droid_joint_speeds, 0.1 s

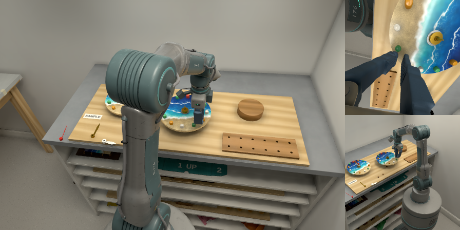R joints 12 10 112 -1 57 78, 470 -99 98, -1 -1 -100, 100 0 -1, 13. Torso joints 49. Base. Camera -201 -171 789, 68 18 -71, 21 -98 -5

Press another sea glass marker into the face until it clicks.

[-0.06, -0.01, 0.17, 0.00, -0.16, 0.06, 0.85, 0.001, 0.000, 0.000, 0.00]
